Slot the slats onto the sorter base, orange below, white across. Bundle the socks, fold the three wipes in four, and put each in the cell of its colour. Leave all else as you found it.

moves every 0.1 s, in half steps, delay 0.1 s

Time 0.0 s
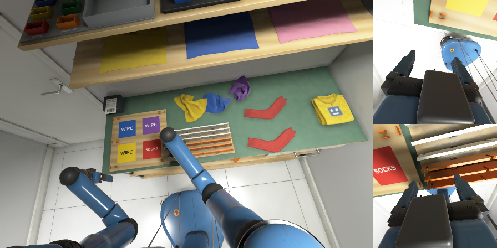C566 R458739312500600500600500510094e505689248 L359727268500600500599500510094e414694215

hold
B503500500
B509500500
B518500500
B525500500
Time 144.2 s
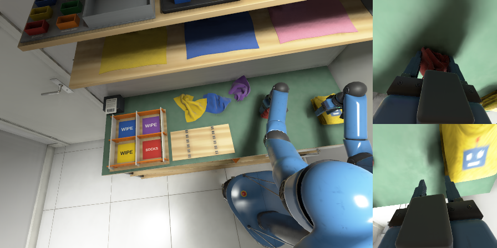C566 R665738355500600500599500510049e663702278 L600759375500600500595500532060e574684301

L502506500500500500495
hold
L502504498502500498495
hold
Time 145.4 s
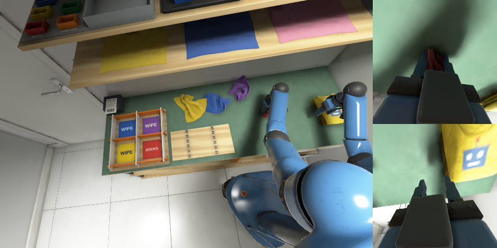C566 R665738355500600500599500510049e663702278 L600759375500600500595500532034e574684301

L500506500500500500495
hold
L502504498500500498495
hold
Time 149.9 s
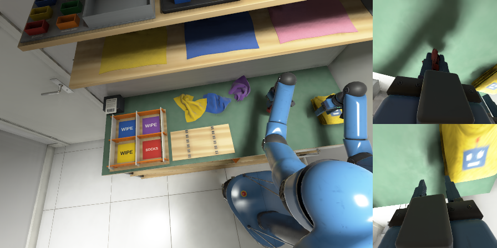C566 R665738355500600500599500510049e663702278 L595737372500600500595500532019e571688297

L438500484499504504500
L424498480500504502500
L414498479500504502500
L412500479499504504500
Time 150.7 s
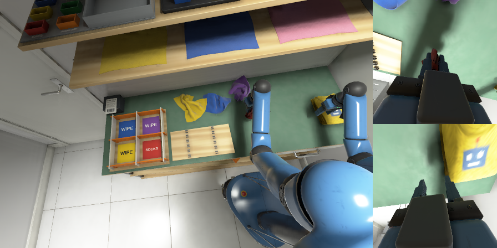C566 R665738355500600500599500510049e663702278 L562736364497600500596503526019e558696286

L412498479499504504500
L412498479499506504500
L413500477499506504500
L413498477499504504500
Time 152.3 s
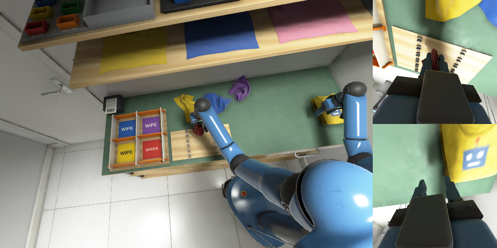C566 R665738355500600500599500510049e663702278 L484736343484599497597517516018e534696279

L413498475499502506500
L413498475499502506500
L413498473499502508500
L413498473499502508500
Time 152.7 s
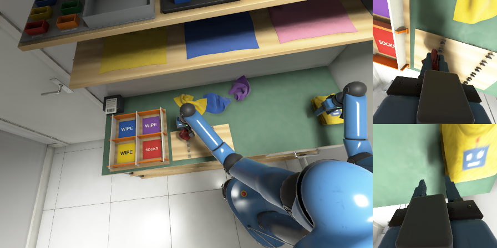C566 R665738355500600500599500510049e663702278 L462735336479598497597522514018e527693280

L413498475501502508500
L413496475501502508500
L413496475499502508500
L413498473499502508500
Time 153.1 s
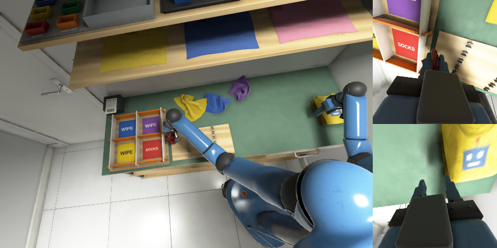C566 R665738355500600500599500510049e663702278 L445735331474597497596526513018e517689281

L413498473499502508500
L413498473499502508500
L413498475499502508500
L422498478499502506500
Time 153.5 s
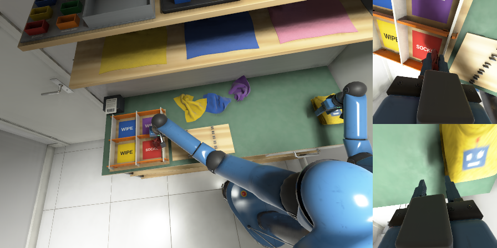C566 R665738355500600500599500510049e663702278 L425735325470595496595530511018e507682281

L434496480499502506500
L452496485
L467498491501502504505
L483498495
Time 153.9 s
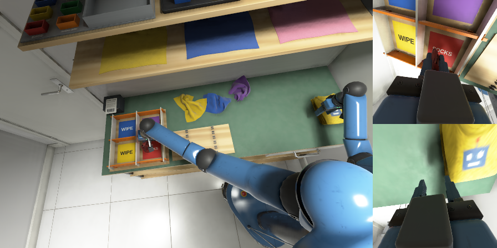C566 R665738355500600500599500510049e663702278 L412735321467594496594533510018e499676282

hold
hold
hold
hold
hold
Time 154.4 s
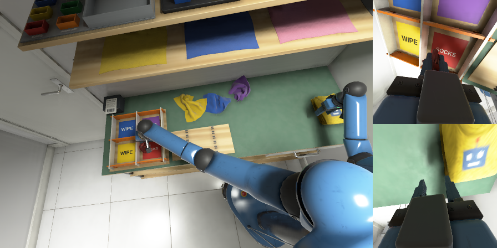C566 R665738355500600500599500510049e663702278 L410735321466594497594534509018e499676282

L500508500
L500516500
L498526500
L498536498
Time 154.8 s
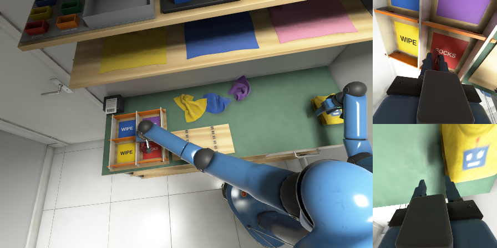C566 R665738355500600500599500510049e663702278 L410738321466594497594534509018e498675282

L498540498
L498540498
L498538498
L498538498
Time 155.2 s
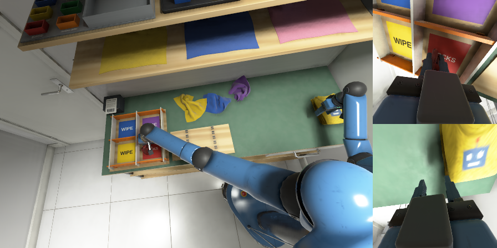C566 R665738355500600500599500510049e663702278 L410749320466594497594534509018e496673283

L498540498
L498538500
L498530500
L500518498e464440521
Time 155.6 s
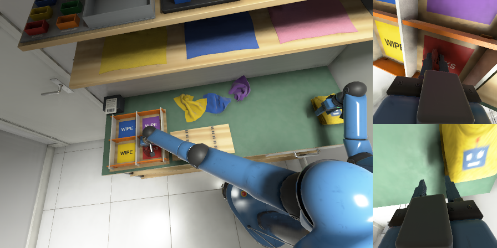C566 R665738355500600500599500510049e663702278 L409756320466594497593534509018e491665286

L502508498e473456516
hold
hold
hold
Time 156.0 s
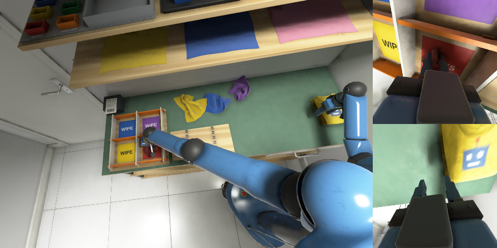C566 R665738355500600500599500510049e663702278 L410757320466594497593534509018e488659287

hold
L500502498500500500530
hold
hold
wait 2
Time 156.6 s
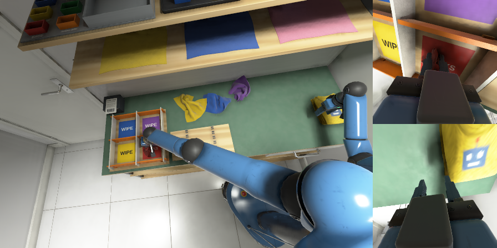C566 R665738355500600500599500510049e663702278 L410757320466594497593534509022e488659287

hold
hold
L508508499
hold
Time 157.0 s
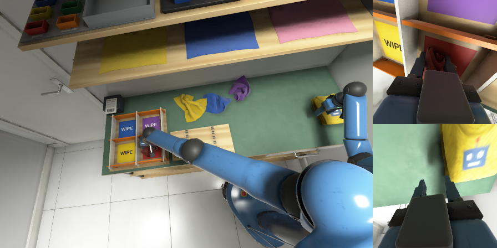C566 R665738355500600500599500510049e663702278 L409756320465594497593535509047e488658287

hold
hold
hold
L508504501e522540489
L510498501e539570480
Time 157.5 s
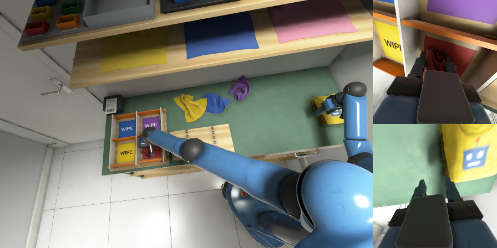C566 R665738355500600500599500510049e663702278 L410756320466594497593534509048e489661287

L512486502
L510474501
L512468500500500500500
L516466500
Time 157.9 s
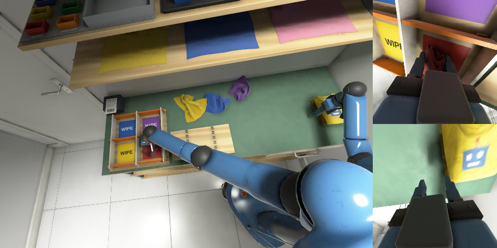C566 R665738355500600500599500510049e664702278 L412750320466594497594534509048e498674283

L520466501
L522468501
L524468504
L523468506500500500506
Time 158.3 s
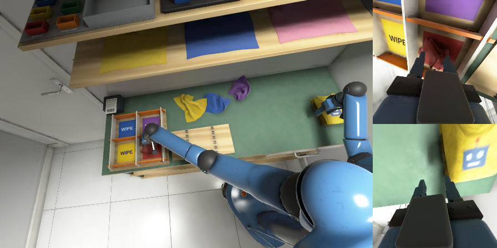C566 R665738355500600500599500510049e663702278 L417744321466594497593534509048e504680280

L521470505501500496500
L521470505501500494514
L523468508501500494500
L523470510499500492505
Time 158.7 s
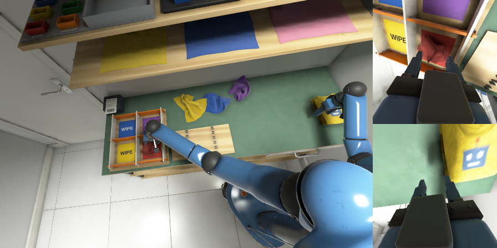C566 R665738355500600500599500510049e663702278 L422736323470595497595531509067e507683280

L521474509499500492500
L517478507501500494503
L514482504501500494500
L510488503
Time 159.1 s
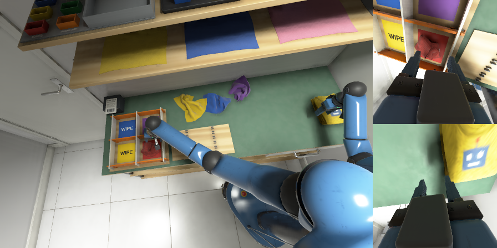C566 R665738355500600500599500510049e663702278 L426731324474597498596526509070e507682281

L504494503
hold
hold
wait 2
R493498503 L511498506500500498500
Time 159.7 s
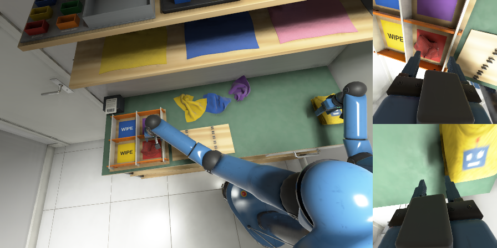C566 R665738355500600500599500510049e663702278 L426731324474597498596526509070e507682281

R487498508500498500503 L526498514503500496500
R480496513502494500500 L543498523503500494500
R471496518504492501500 L556496533505500493500
R464496521504492501500 L567496538505500491500
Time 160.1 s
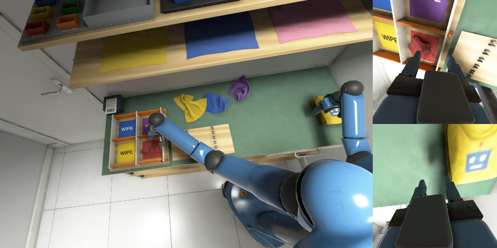C566 R660737359500600502599500515052e662702280 L437730330479598501597521510070e511685281

R460494524504490503500 L577498542505502491500
R458492526504490503500 L580496545507502491500
R458492524504490503500 L580496545508500489500
R458494524504490503500 L578496546508500489500
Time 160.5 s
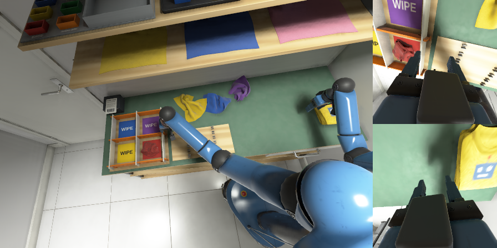C566 R651736363498600504598501521052e660700285 L452730339485599505598514510070e518688283

R458494524504490501500 L580496545506502489500
R460492524504490501503 L580496545506502489500
R460492524504490503500 L580498545508500489500
R458494526506490503500 L578498544508500489500
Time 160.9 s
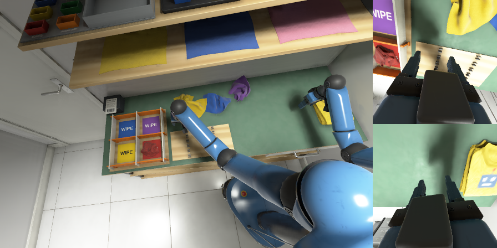C566 R642734369497600507596501529055e657699289 L470729349493599510599506510070e524690284

R458494524506490503500 L578496544506502489500
R458492524504490503500 L578496544505504493500
R458492524504490501500 L579498542505506497497
R458494524504488501500 L579498542505508497500
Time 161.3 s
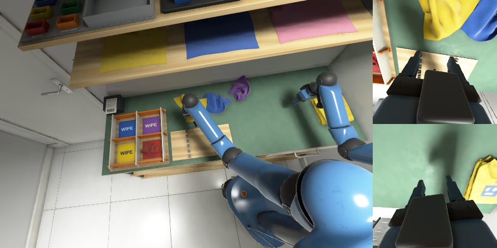C566 R633733374495599510593501536055e654696294 L487729359498599514600501508070e530692286

R458494526504490503503 L579498542504510499496
R458492526504490503500 L579498542502510498500
R458492524506490503500 L577498542502510498500
R458492524506490503500 L578498544504510501500
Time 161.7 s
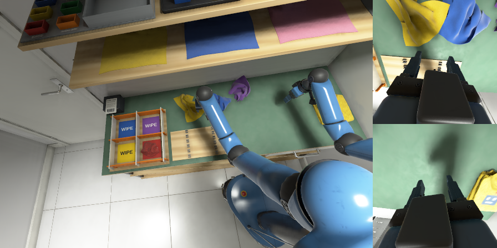C566 R623732380493599512590501544058e650694299 L505728368500599516600500500066e537692289

R458494524504490501500 L579500542504510501497
R458492524504490501500 L579500542502510498500
R458492524504490503500 L577498542502510498500
R458494524504490503500 L577498542504510499500
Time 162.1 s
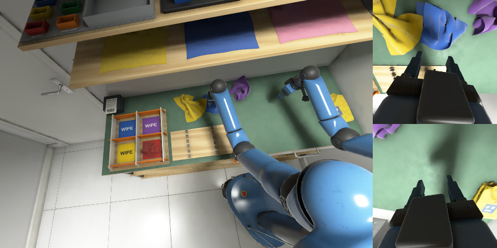C566 R614730386491599514586501551058e646690304 L522728378502598518600500493063e543691293

R458494524504490503503 L577500540504510501500
R462494523504490503500 L571498539502510500500
R469492518504492501500 L560498533502508498497
R476494513504494501500 L545498523502506498500
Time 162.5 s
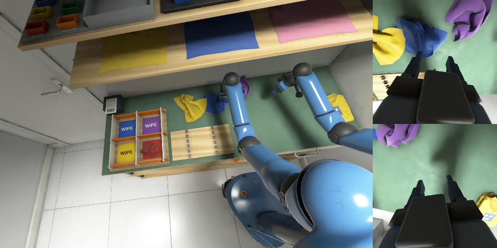C566 R605729391489598516582500557061e642686308 L539728387503598520599500485063e548688298

R482496509 L530498515
R491498505502498500500 L515500506
L504500503
L500498500
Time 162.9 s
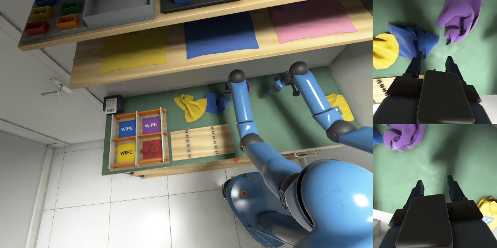C566 R603729392488598517581500558061e641685309 L542728389503598520599500484060e549688299

hold
hold
L500500500
R500510500e500510500 L500510500e500510498
R500526500e500526500 L500526500e500528498
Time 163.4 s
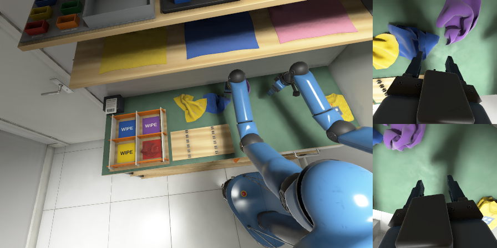C566 R603729392488598517581500558061e641686309 L542728389504598520599500484060e549688299

R500540500e500540500 L500540500e500540498
R500548500e500544500 L500548500e500544498
R500548500e500542498 L500548500e500544498
R500542500e500540500 L500542500e500542498
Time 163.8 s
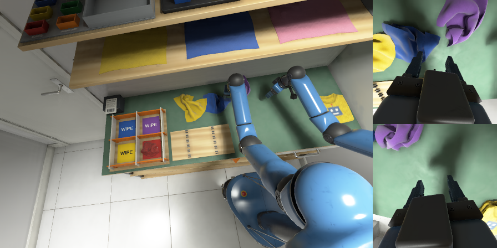C566 R603740392488598517581500558061e641695309 L542739389504598520599500484060e549698299

R500528498e500540502 L500528498e500540502
L500512498
R500500500
hold
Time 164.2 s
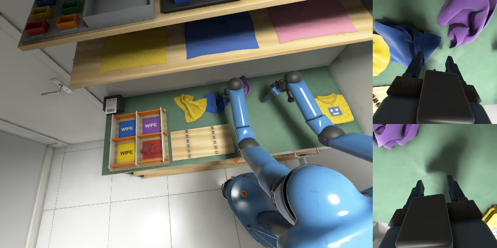C566 R603744392488598517581500558061e641700309 L542743389504598520599500484060e549703299

hold
hold
R507500493 L500500502500506502500
R514498488500498502497 L501500506501512504497
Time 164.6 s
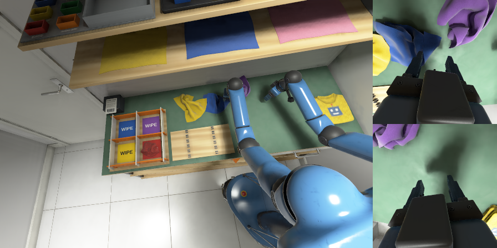C566 R603744392488598517581500558061e641701309 L542743389504598520599500484060e549702300

R523496481502494502500 L502500510501518504500
R530496474502494502500 L504500513501524506500
R537496467502492502496 L506500515501528508500
R540496466502492502496 L506500515502532510496
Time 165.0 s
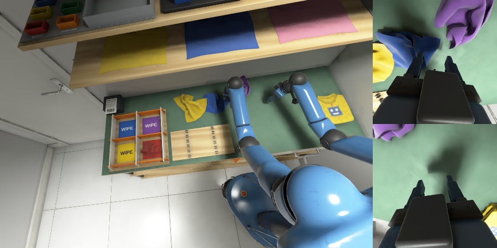C566 R610743386485597518578500562056e646706303 L543743392502598520594505466057e550701302

R542496464502492502500 L506502517502534510500
R542494464502490502500 L505502519503534509500
R544494464502490502500 L504500517501534508500
R542496464502492502496 L504500517500534510496
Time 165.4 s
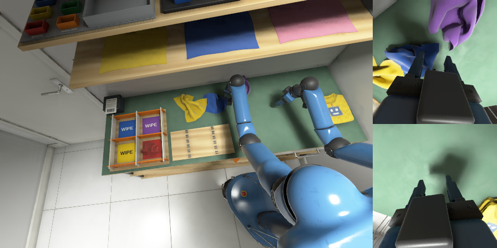C566 R618742379482597518574501567054e652711295 L544744395501598521583511445053e550699305

R542496464502492502500 L506502517502534510500
R542494464502490502500 L506502517503532509497
R544494462502492502500 L504500517503532509500
R542496464502492502496 L506500517500534510500
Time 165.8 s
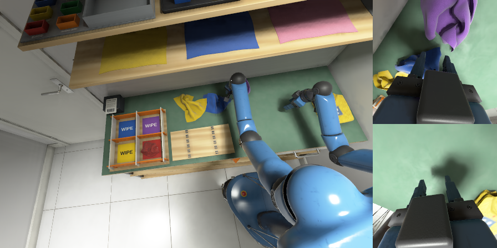C566 R629740370479596519569501572050e657714286 L545744400499597523562518424046e551697307

R542496464502490502500 L505500519500534510500
R542494464502490502500 L505502519503534509496
R542494464502492502500 L506502517503534509500
R542496464502492502496 L506500517502534510500
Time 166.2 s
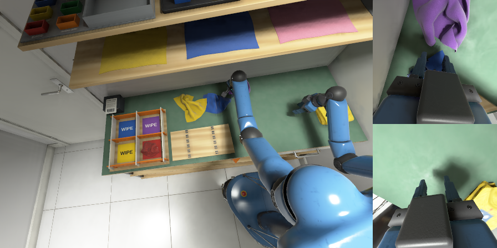C566 R637739363476595519564501577046e661717279 L546745403499597524542522412042e552694310

R544496464504492503500 L504500517502532510500
R542494464502492502500 L504504517501532508496
R537494467502492500500 L504508517501528508500
R530496472502492500500 L504512517501522506500
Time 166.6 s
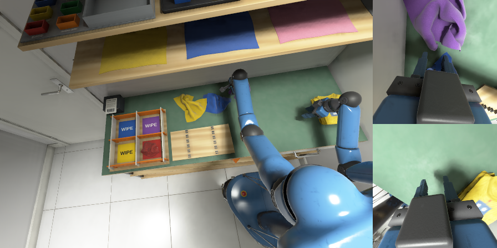C566 R647738355473594519559501580042e663718271 L547745407498597525517525405038e552691313

R523498479 L502520514
R516498486500498502500 L498524512
R509498493 L499516504502500500500
R502500498500498500500 L500504502
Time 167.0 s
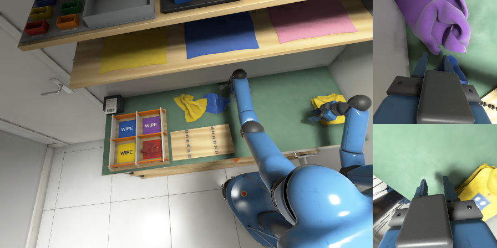C566 R651738351471594519557501582042e664719268 L547750410498597526509526404038e552689315

hold
hold
hold
L498510500
